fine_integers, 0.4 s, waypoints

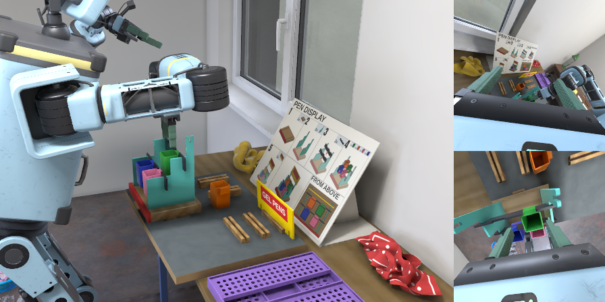R 360 -10 253, 4 2 -100, -4 -100 -3, 67. L 391 250 505, 65 -69 -31, -57 -72 40, 110. Base. Camera -66 -1401 804, 38 85 -38, 92 -40 1
35982,-958,25257,-31150,613,-662,6736,39114,24959,50542,20665,-3976,12339,11000,0,0,0

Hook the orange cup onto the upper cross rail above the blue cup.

40861,1641,28979,-27700,7575,-3001,7603,39098,24917,50523,20704,-3962,12316,11000,-73,-1,-2
